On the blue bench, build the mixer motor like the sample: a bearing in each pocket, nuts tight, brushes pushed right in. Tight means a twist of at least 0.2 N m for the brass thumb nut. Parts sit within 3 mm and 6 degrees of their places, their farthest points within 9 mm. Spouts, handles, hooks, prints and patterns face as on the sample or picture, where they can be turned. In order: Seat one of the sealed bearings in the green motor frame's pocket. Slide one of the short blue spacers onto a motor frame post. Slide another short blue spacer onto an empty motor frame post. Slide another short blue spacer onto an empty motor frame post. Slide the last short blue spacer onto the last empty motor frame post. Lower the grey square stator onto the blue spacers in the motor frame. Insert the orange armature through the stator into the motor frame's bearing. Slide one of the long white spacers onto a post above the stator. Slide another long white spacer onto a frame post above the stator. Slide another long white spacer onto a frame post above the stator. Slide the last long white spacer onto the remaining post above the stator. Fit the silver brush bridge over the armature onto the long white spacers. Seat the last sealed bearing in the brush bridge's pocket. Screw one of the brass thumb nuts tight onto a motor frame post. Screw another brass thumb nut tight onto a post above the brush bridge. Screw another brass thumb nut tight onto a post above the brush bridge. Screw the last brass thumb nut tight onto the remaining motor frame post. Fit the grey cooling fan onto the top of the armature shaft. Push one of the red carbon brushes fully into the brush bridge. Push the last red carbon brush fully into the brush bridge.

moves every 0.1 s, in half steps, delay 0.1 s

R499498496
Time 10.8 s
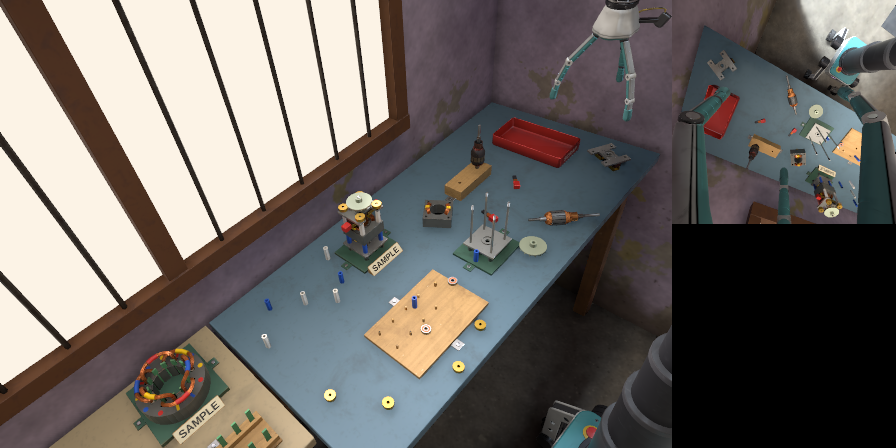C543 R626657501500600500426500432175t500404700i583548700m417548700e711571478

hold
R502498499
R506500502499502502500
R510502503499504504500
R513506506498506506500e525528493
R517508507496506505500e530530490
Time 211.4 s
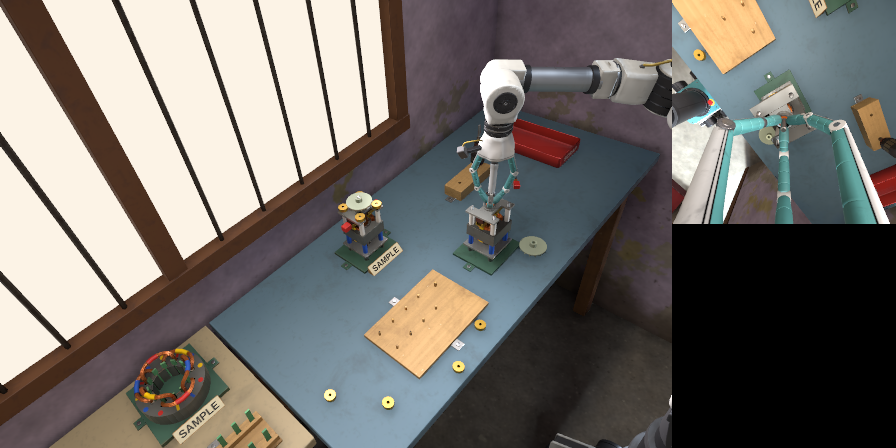C543 R563705476498600501528500596009t500489699i509506699m491505700e651644478

R501516498i503498501
R500502500i504497502e506496500
R502500501t500498502i505495503m500500501e504492499
R502500501i505494503
R504504499
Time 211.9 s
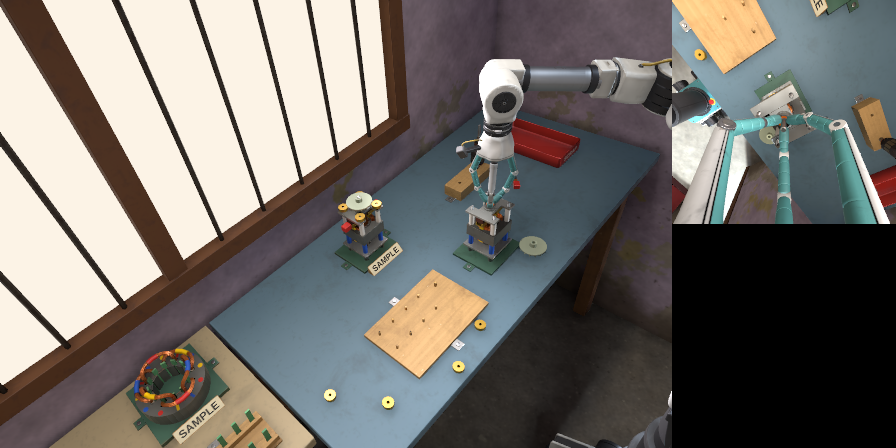C543 R563705476499600500528500596009t500489700i509505699m491506699e651643478

R504508499
R502514499t500503497i499505498
R501522496t500505496i499508497
R501530496t500506495i499511497
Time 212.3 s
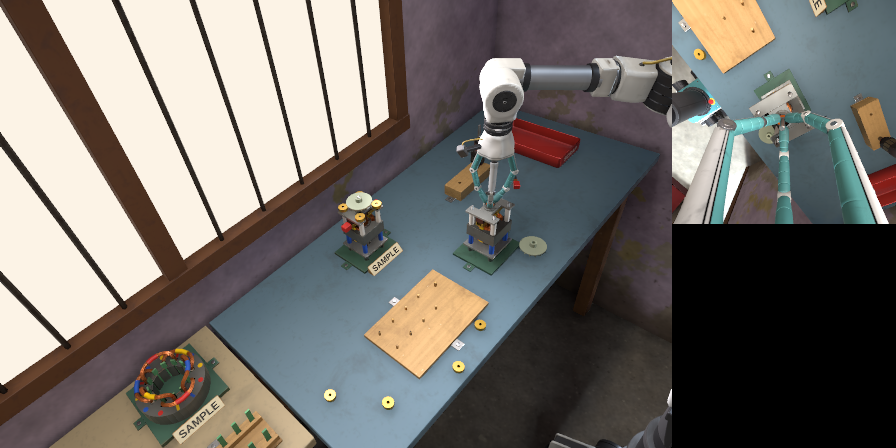C543 R563705477499600500528500596010t500487700i510503700m491506700e652643478

R501532498t500505497i500510499
R500532500t500504499i502506502m500497501
Rt500503502i503498504m499495503
hold
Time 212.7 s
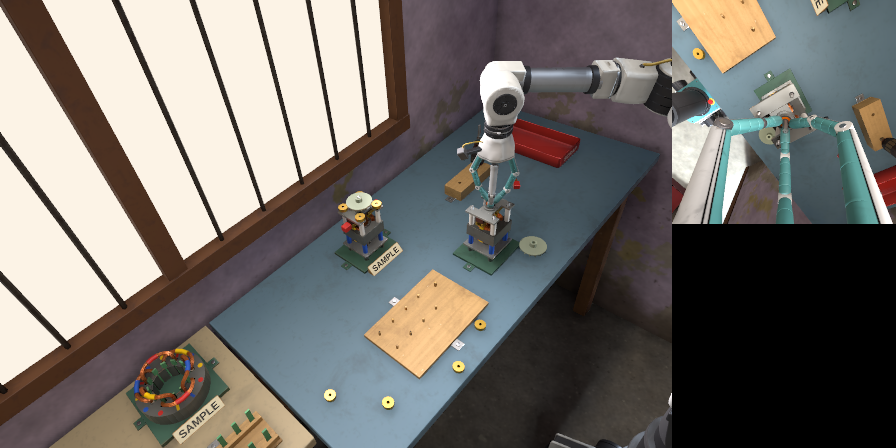C543 R563707476499600500528500596010t500491697i506512696m491507698e652644478

R500526500t500498503i504488504m497500504
Rt500498503i506483504m496501505
R501526498t500499502i501494503m496501504
R501514498t500501500i502500500m499501501
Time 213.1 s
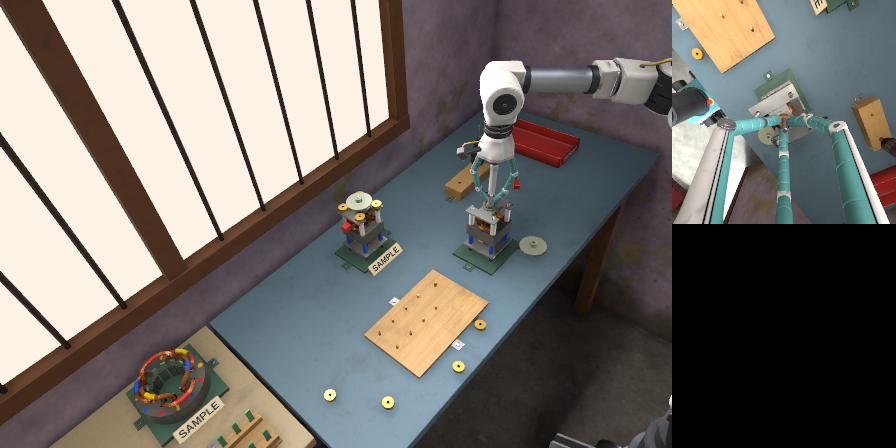C543 R563706477499600501528500596007t500488700i507506699m492504699e652644478

R499500496t500501498i500505498m500502498
R499482496t500499499i501505499m499502499
R498466491500504500500t500498499i502505499m498502499
R492460464500516500500t500497500i503503500m497502500
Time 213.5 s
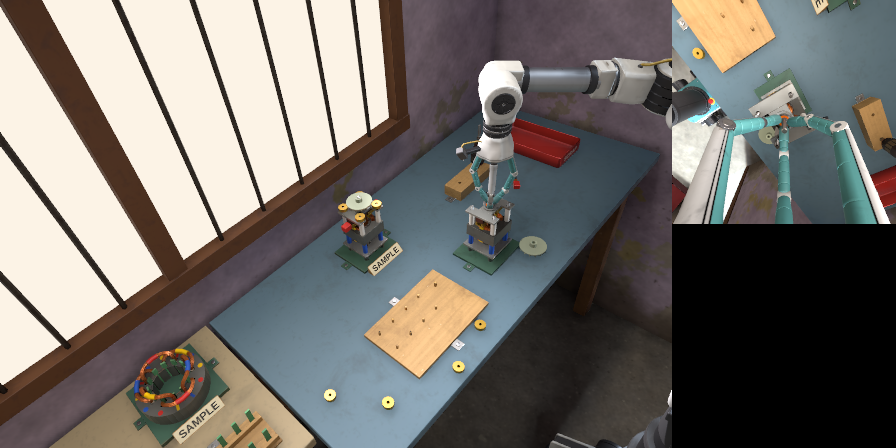C543 R563706477500600500528500596009t500488700i507509698m492505698e651644478

R485474431500532500500t500493500i507502501m493504501
R472510396500548500500t500488500i513503501m489506501
R467544378500558500500i513502501m490505501
R465574371500560500500i507500500e444526498
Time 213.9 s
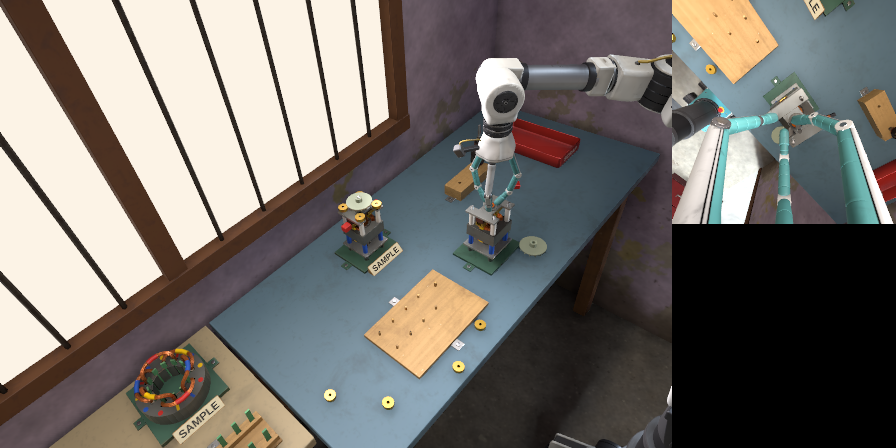C543 R560702468499600500543500590025t500480700i515513699m485509699e648642478

R466588373500560500500e440532497
R467594378500560500500m499501500e435534493
R469594378500560500500
R469592378500560500500
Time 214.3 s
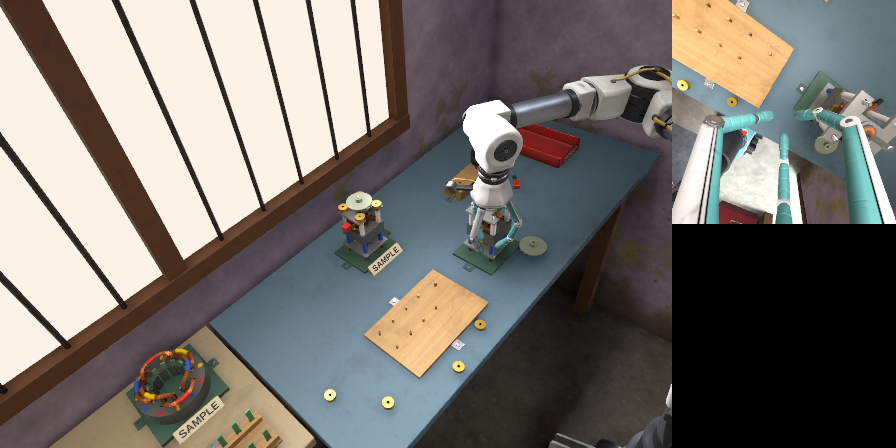C543 R554716446500600501572499569037t500475699i522513699m479512699e637646477

R469592380500558500500
R471584393499554502500
R475572407499546502500
R483554430499534502500
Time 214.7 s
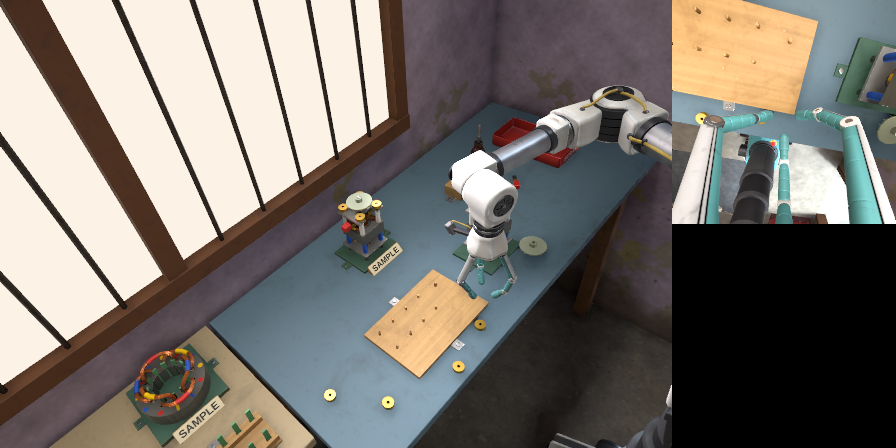C543 R549732426500600501591499541038t500475699i522513699m478513699e622654474

R488536450498524501500
R493518473
R500506487500506500500
hold
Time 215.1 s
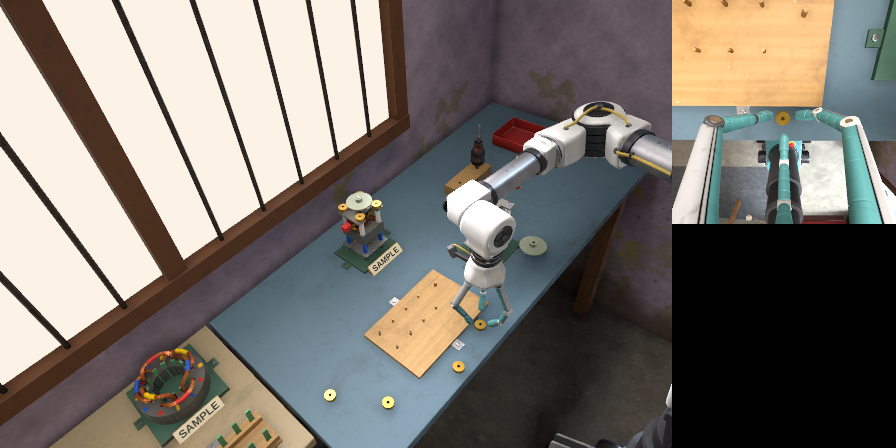C543 R546740416500600500597500524038t500475699i522513699m478513699e615660471

hold
hold
hold
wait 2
R499512498
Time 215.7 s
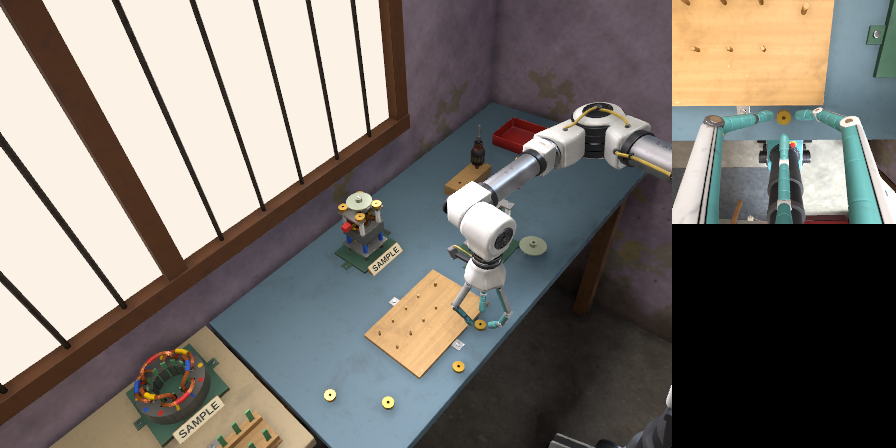C543 R546741416500600501597500524038t500475699i522513699m478513699e615660471

R498524499
R498532499498498499500
R498528499
R501518498
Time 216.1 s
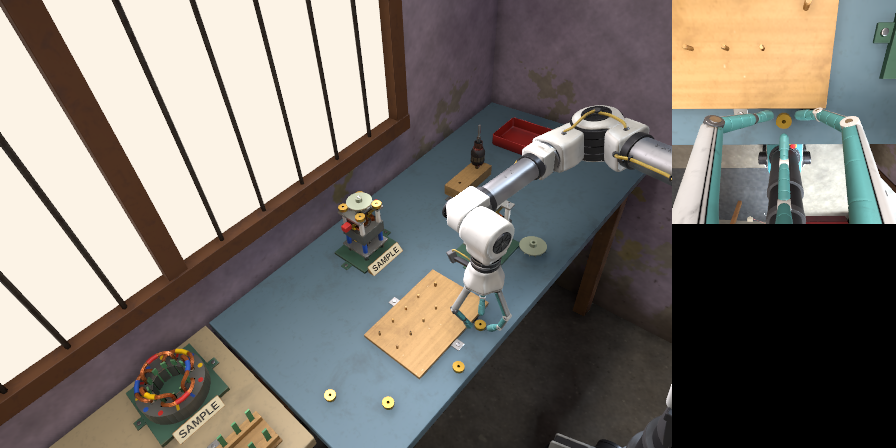C543 R546745416500600500597500524038t500475699i522513699m478513699e615661471

R501508498
hold
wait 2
R499500498t500505500i496497500m504497500
Ri492495500
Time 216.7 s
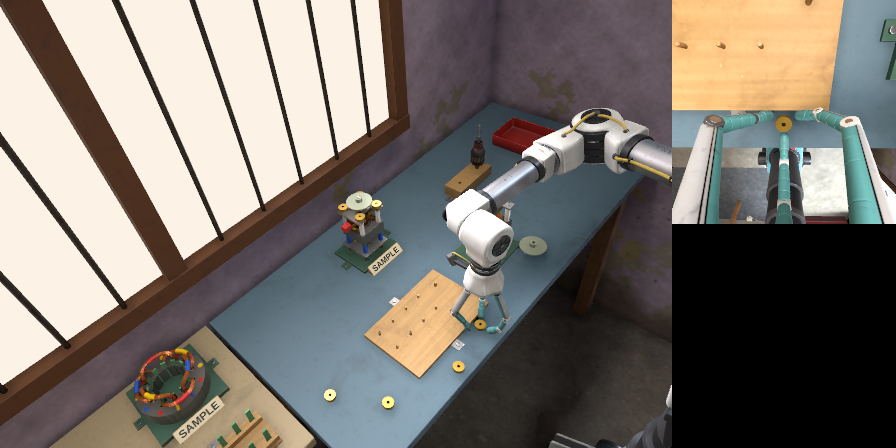C543 R546746416500600500597500525038t500475699i522513699m478513699e615663471

Rt500505500i496498500m504498500
Rt500505500i496498500m504498500
Rt500501500m502499500
R501496496t500505499i492495498m508496498
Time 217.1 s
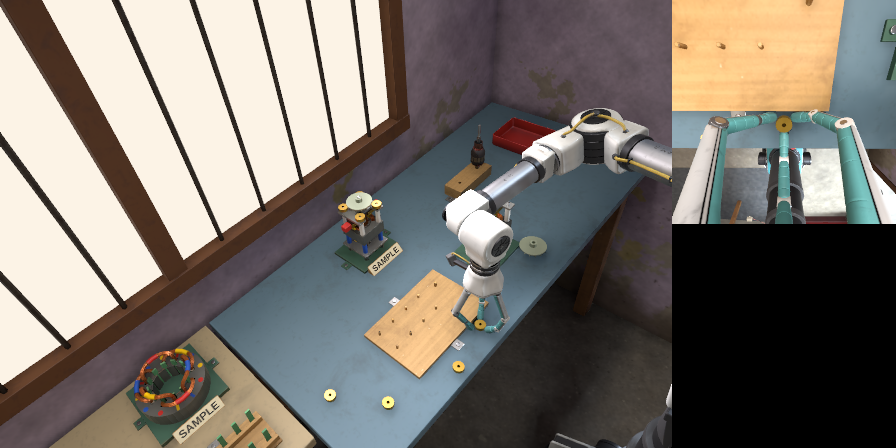C543 R546747416500600500597500525025t500481699i516509699m483510699e615663471

R501484496t500509497i487492496m513493496
R502466501t500507498i491495497m509495497
R507444512500504500500t500508497i489494496m510494496
R514428531500510500500i488494496m511494496
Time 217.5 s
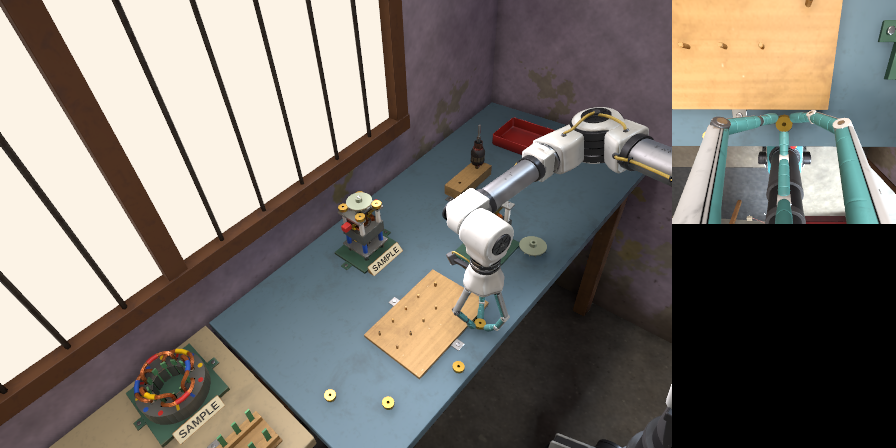C543 R546745416500600500597500525020t500483699i514508699m486508699e615662471

R529420558500518500500
R540416583500526500500e583450529
R548416600500530500500
R549414604500530500500
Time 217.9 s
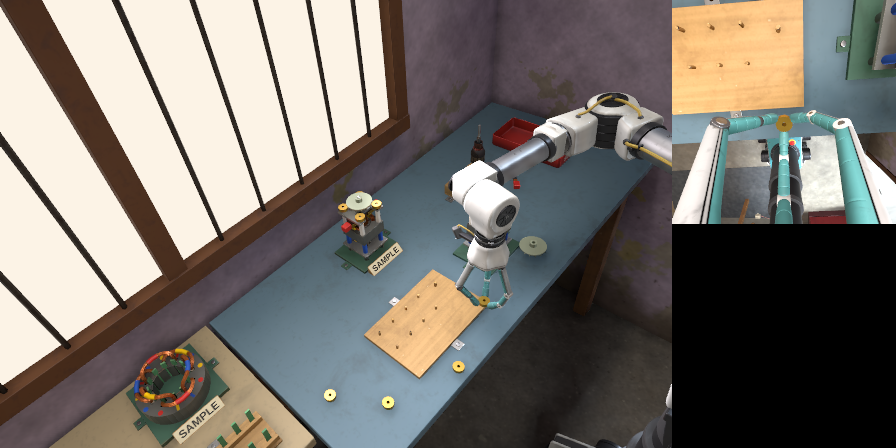C543 R550732425500600499599500516020t500484698i514508699m486508699e624655475

R549414604501530498500
R549414604501532498500
R548414606502532499500
R548414606502532499500
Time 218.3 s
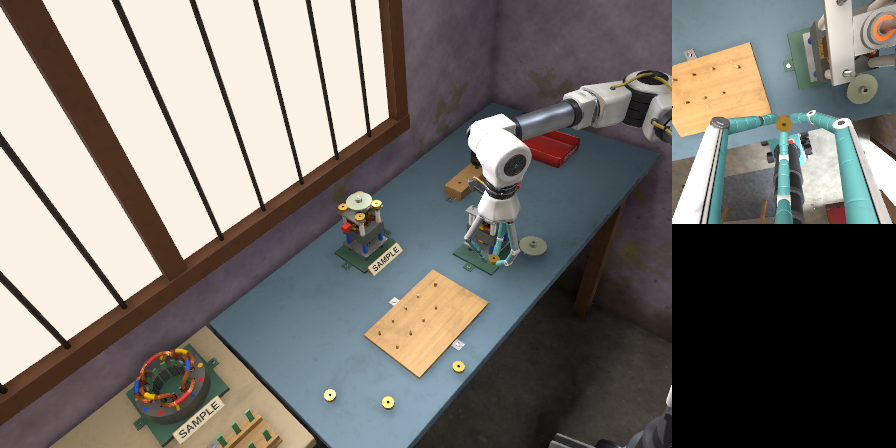C543 R559717444500600499600500497020t500484698i514508699m486508699e641648478

R550420606502532499500
R549430604500532500500
R546454597500528500500
R540478585500524500500e549492496
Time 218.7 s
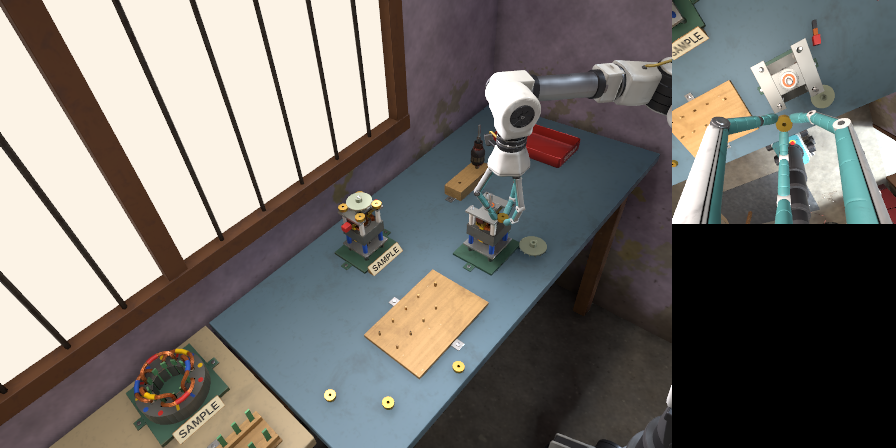C543 R567703463500600500597500477020t500484698i514508699m486508699e654643478

R528500560501518498500
R518512539502512499500t500507498i488493495m512495496
R508510517
hold
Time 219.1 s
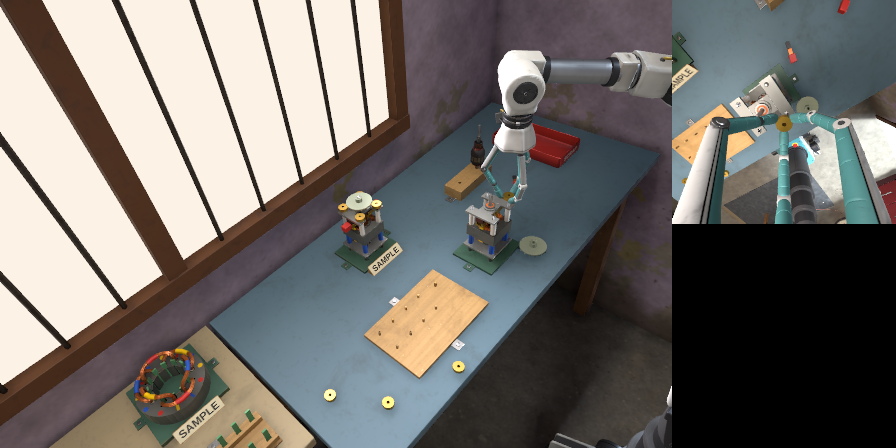C543 R573702476500600499594500465020t500484698i514508699m486508699e661642477

R501500498
hold
hold
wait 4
R499502496503502497500
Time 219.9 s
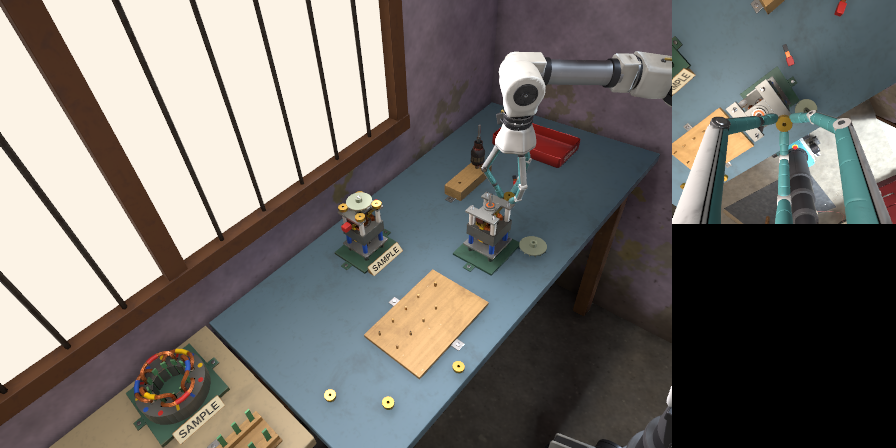C543 R574703477500600500594500465020t500484698i514508699m486508699e662642477

R500508494506502493500
R500512494
R500514494
R501514496
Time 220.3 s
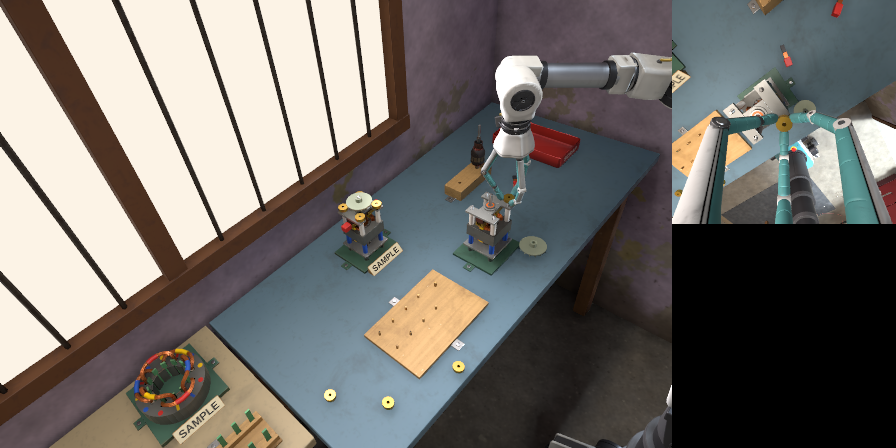C543 R574705476503600503593498464020t500484698i514508699m486508699e660642478

R501512496502506501500
R501508498502540501500
R499502498500576500500
R498498499500604500500
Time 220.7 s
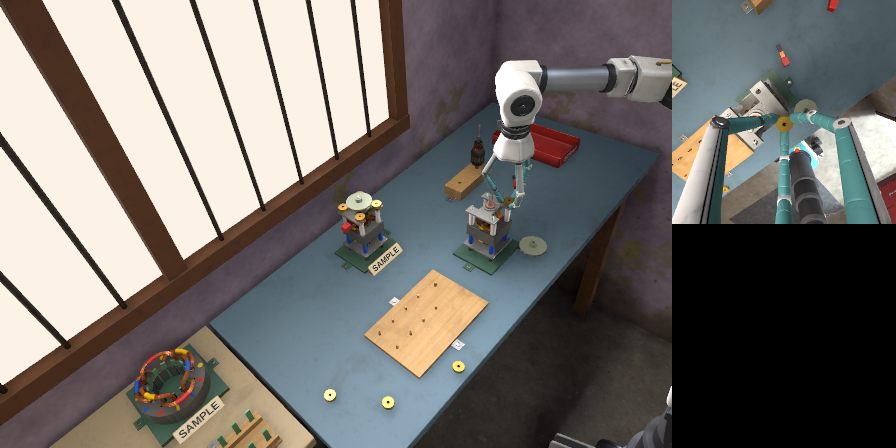C543 R574707476503600503588499453020t500484698i514507699m486509699e660643478

R498500499500612500500i486495495
R500498500500616500500i485495495m510492496e504498499
R501498498500616500500t500508498i483494494m511490495
R500498500500616500500t500510497i481493493m513489494
